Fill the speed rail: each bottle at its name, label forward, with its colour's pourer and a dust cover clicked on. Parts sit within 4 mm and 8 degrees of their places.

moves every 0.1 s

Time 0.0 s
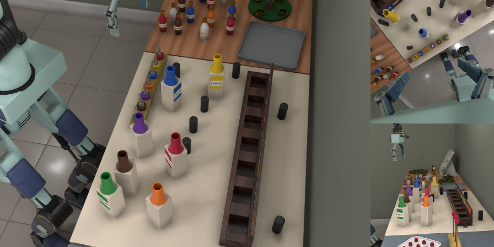C551 R458699510500600500453500412138e376607489

hold
B504498505
B515494518
B530489534
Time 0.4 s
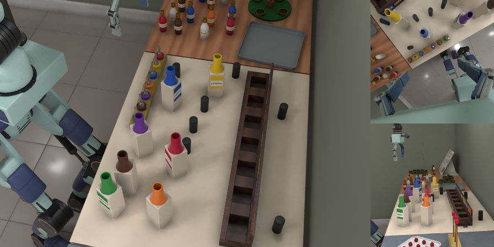C551 R460699511501600499456500410138e378607488

B543485547
B550482556
B553482560
B549483556
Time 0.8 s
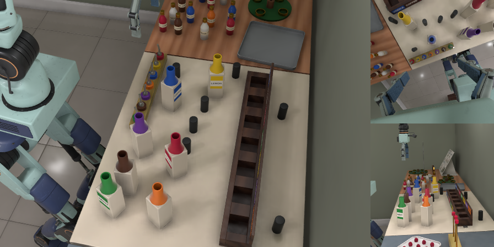C551 R472699511500600500471500404138e393607475

B542485548
B528490533
B514495517
hold
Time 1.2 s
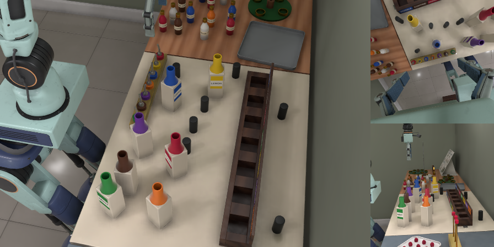C551 R478700512500600500480500402138e405607468

hold
hold
hold
hold
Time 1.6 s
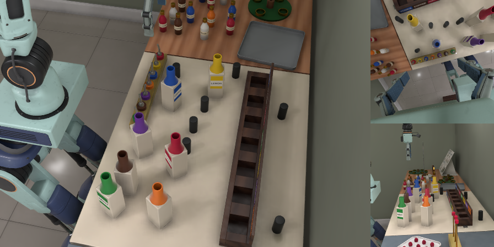C551 R477699512500600500479500402138e404607468

R500495499500498501460
R502492498500496501460
R507494493501493502460
R511499489501489504460
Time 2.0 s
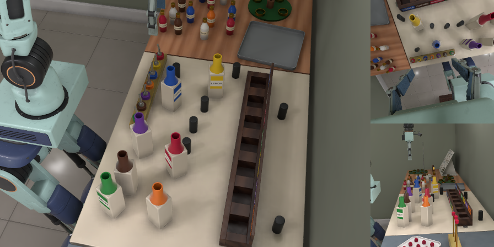C551 R479697510498600500488500401106e405607468

R514507485500486506460
R515514485500484506460
R513520486500482506463
R510523488500482506500
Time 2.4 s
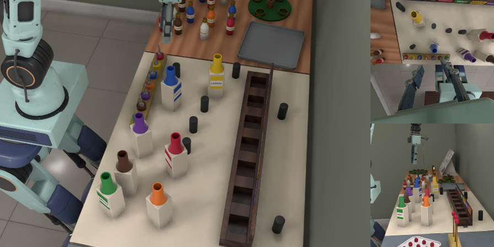C551 R485704503488599499513500401048e417609466

R507525491499483505500
R506526494498483505500
R504527496498483505500
R503527497498484505500
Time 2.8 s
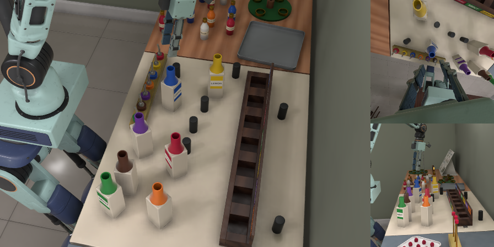C551 R487715501481598492537500407047e429613465

R502527497498488504500
R501526499499492502500
R500521499500495501500
R500514499
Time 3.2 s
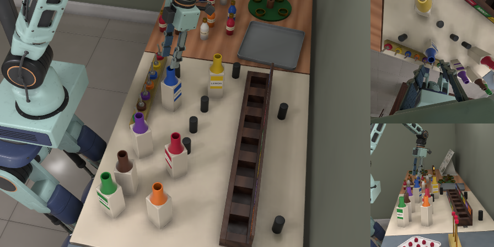C551 R487725500478597489548500412047e437617465

R500507500
hold
hold
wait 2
R500504500
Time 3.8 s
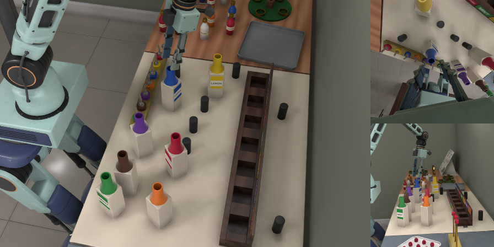C551 R487726500479597489548500412048e438617465

R501510501
R501518501
R501523500
R500520500
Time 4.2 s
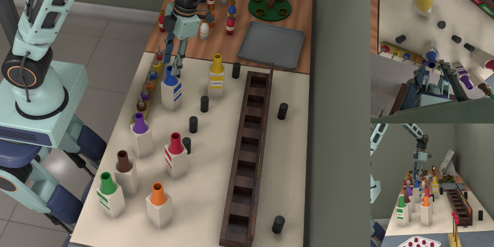C551 R488733500479597489548500412047e442619465

R500514500500500500460
R500508500500500500460
R500504500500500500460
R500501500500500500462
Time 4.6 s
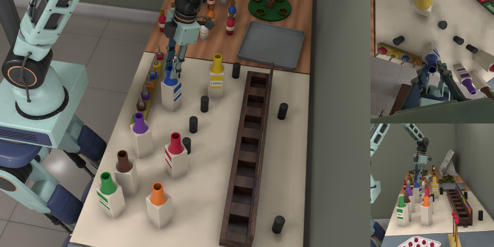C551 R488738500478597489548500412026e444620466

hold
hold
hold
hold
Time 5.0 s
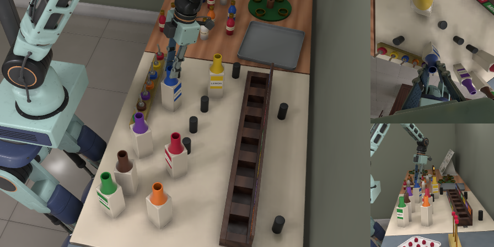C551 R488738500478597489548500412026e444620466

R500494500
R500488500
R502482498500502499500
R504479495500504499500
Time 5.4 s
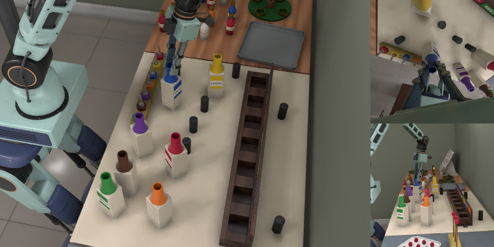C551 R488733500479597489547500412026e442619465

R507480492500509500500
R511483490500514500500
R513485488500517501500
R513486486499518500500
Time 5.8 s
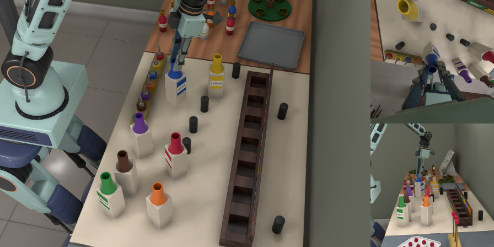C551 R492726496477597493529500404026e440618464

R513487486499519500500
R514488486500520500500
R515489486500520500500
R514489485500519500500
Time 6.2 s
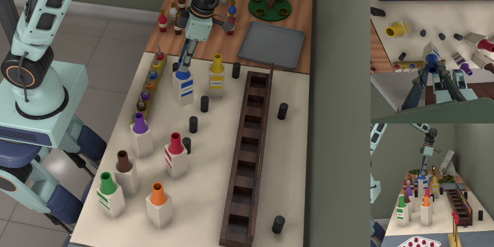C551 R498721490475597500500500400026e440618461

R515489487500519500500
R517490488500519500500
R519491489499519500500
R519491493499519500500
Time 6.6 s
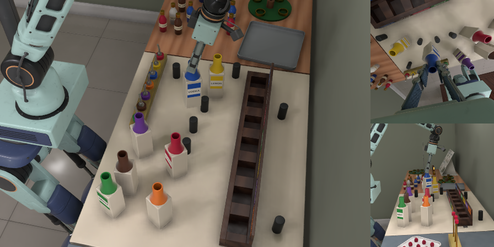C551 R505716484476597507471500404026e442619459

R520491497500519499500
R522492500500519499500
R522493502500519500500e511507497
R522495505500519500500e512508497
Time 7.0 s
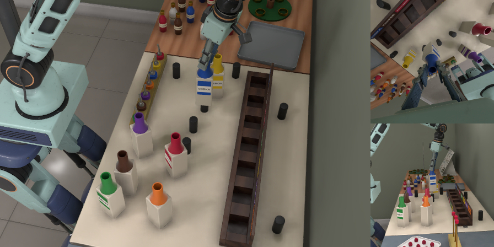C551 R515713484479597513445500416026e446622458

R521496507500519500500
R521496509500519500500
R521496510500520499500
R520497511500520499500
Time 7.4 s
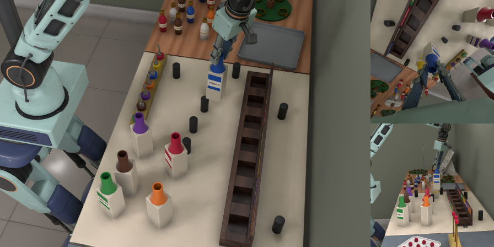C551 R524712487484597518423500436026e451625459

R519497513500519500500
R519498513500519500500
R518499514500519500500
R518498514500519499500
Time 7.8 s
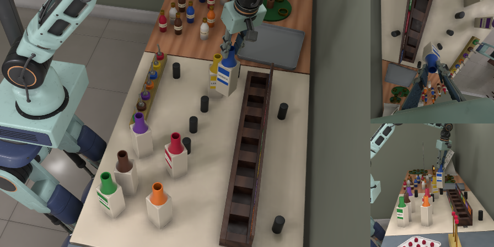C551 R532711493490597522408499461026e454628462

R518499515500519499500
R518500515500520500500
R517500515500520500500
R517500515500519500500
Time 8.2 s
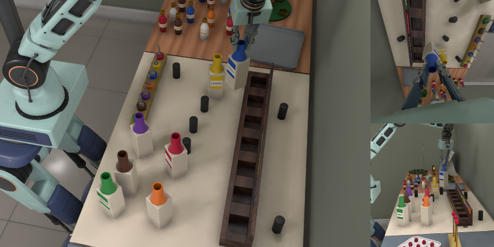C551 R540711500497597524401499489026e457630466

R517501515500519500500
R518501515500519499500
R517502515500519499500
R517503515500519500500
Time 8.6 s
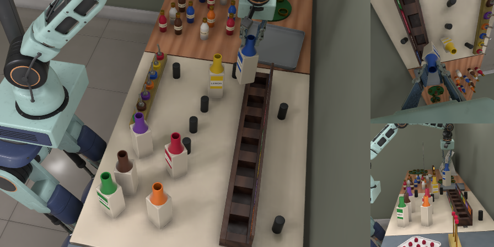C551 R548712506504597523402500518026e460633471

R517505514500519500500
R517506514500519500500
R516507513500519499500
R515510512500519499500
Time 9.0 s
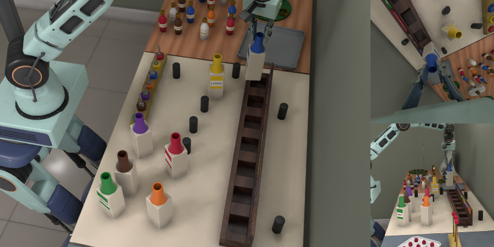C551 R555715512511597521411500545025e463637477

R513513511501516500500
R510516509500511500500
R506515505500507500500
R502512503
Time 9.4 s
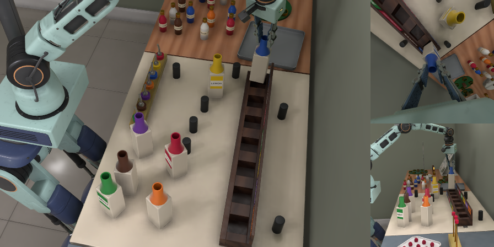C551 R560722516514597519421500561025e465642481

hold
R500501500
hold
hold
hold
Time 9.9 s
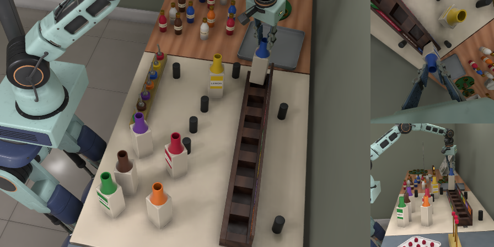C551 R560724517515597519421500562025e466642482

R501498499500497500500
R502498498500493500500
R503499497500492499500
R502500498500493499500
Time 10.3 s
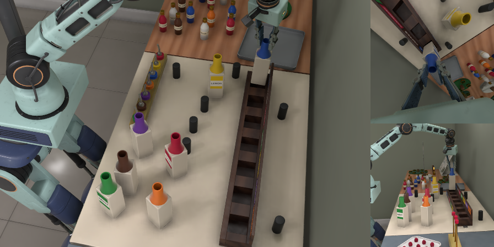C551 R561724516513597520416500554025e467644481

R501499499500495500500
hold
hold
hold
hold
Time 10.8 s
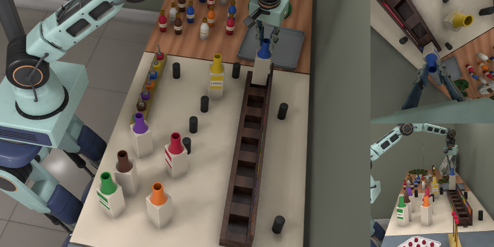C551 R561724516512597520414500551025e468645480

R500501500
R500504500
R500508500
R500512500
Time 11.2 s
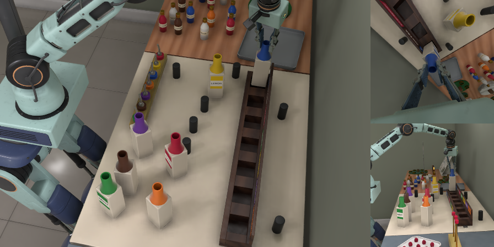C551 R561726516512597520414500551025e468645480

R500515500
R500516500
R500515500
R499513500
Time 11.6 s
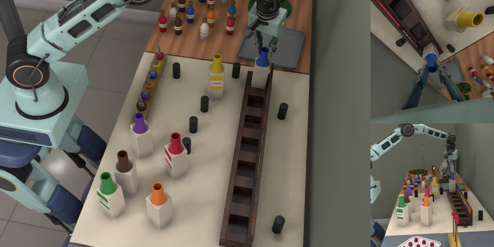C551 R561733516512597520414500551025e469647480

R499509500
R500506500
hold
hold
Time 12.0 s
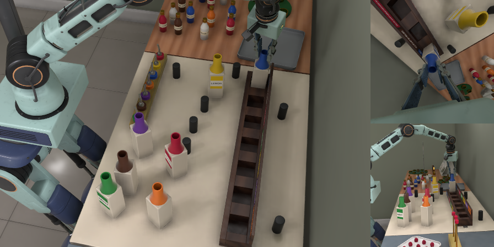C551 R561735516512597520414500551025e470647481

R500501499500500500522
R500500499
hold
hold
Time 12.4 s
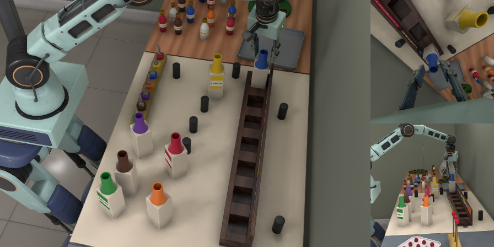C551 R561735515512597520414500551047e470647480

hold
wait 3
R500495500
R500489500
R500484500
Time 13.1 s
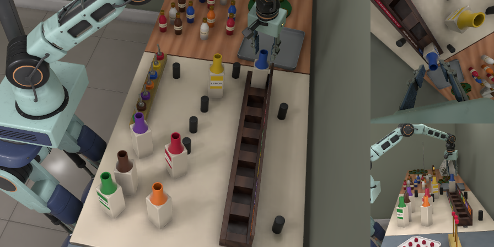C551 R561732516512597520414500551048e469647480

R498482500
R494482500500497500500
R489484500499493501500
R486489499498488501500
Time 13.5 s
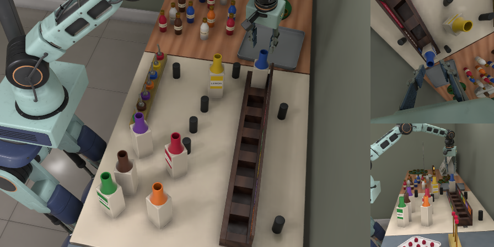C551 R558725516510597520411500545048e467643480

R483491499497484501500
R481494499496482502500
R481495499496482502500
R481496499496481501500
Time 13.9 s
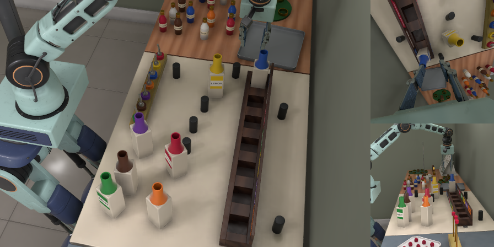C551 R550722515504599517402500520048e464640479

R480497498496481501500
R480498499496481501500
R480498499496481500500e492491497
R480498499496481500500e491489497
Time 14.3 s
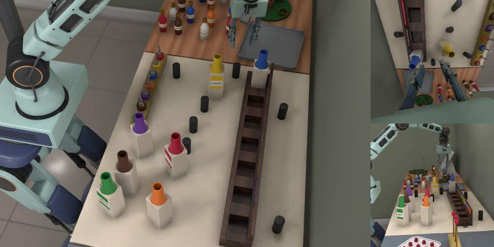C551 R541721515500599511400501491047e461636479

R480499499496482500500e490489499
R480500500496481499500e489489500
R480501499496481499500e488489499
R481501498496482499500
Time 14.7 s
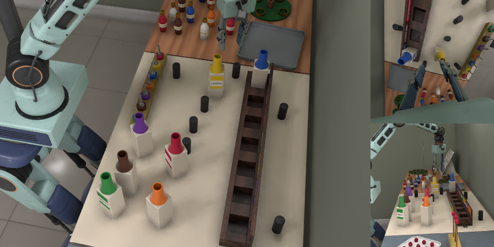C551 R533722514499600505407501463047e456631478

R481503499496483499500
R482507500497485499500
R484509499498489499500
R490511499499494499500
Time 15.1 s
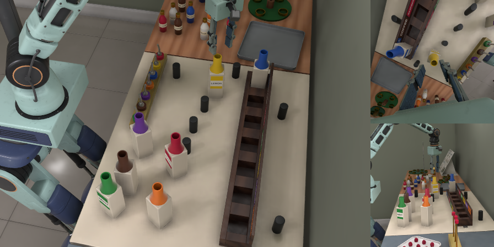C551 R525725513500600500416500446048e451626478

R494510500
R497507500
hold
hold
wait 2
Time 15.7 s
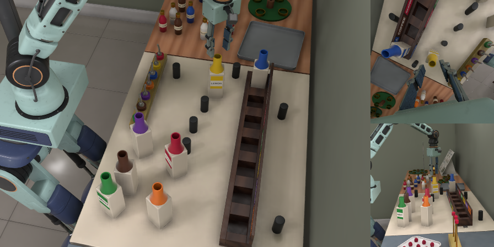C551 R524727514500600500416501445048e450626478

R500504500
R500510500
R500518500
R500523500
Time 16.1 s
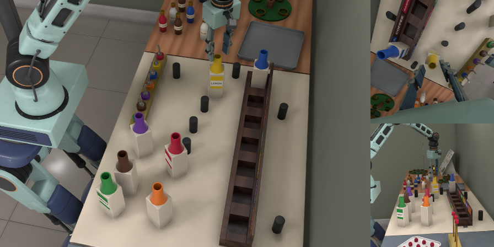C551 R524733514500600500416500445047e451627478

R500520500
R500513500500499500460
R500507499499499500460
R500504500500500500460
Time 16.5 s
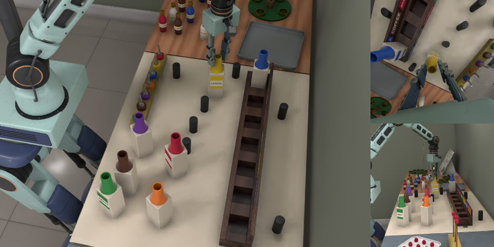C551 R524738513500600500417500444030e454629479

R500502500500500500463
R500501500500500500500
hold
hold
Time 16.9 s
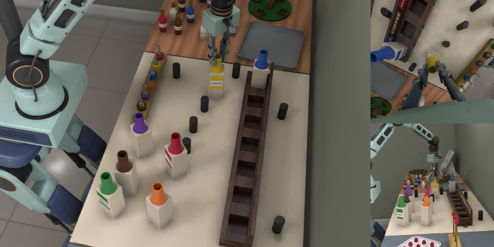C551 R524738514500600500417500445026e454629479

hold
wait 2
R500495500
R500488499
R501477498500502500500
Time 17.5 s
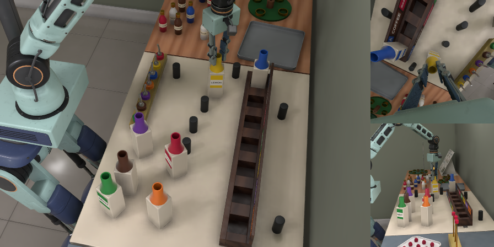C551 R524736513500600500417500445026e453628479

R501470496500504500500
R502468491500507500500
R503471485500511500500
R505476479500514500500
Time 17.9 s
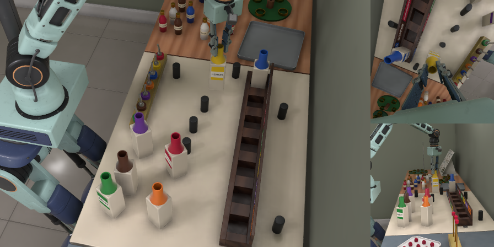C551 R525724510500600500411500454026e449625477

R506480476500517499500
R506485473500519500500
R506488472500519500500
R507491470500519500500
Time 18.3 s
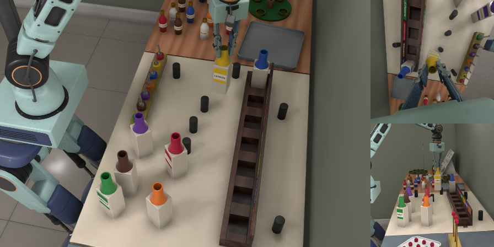C551 R528717498500600500402500479026e447623474

R507493470499519500500
R507495468499520500500
R507498469500519500500
R506499468500519500500
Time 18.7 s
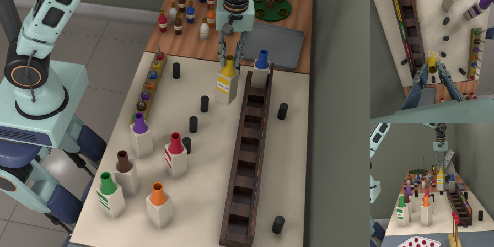C551 R531715485500600500400500508026e447622471

R506500468499519500500
R507500469499519500500
R507500469500519500500
R507500469500519500500
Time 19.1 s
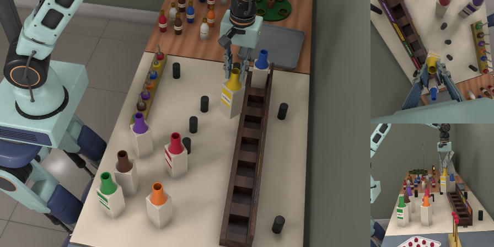C551 R533715471500600500407500537026e449623468

R506501469499519500500
R507501469499519499500
R507501468500520499500
R506501469500519500500e507506488
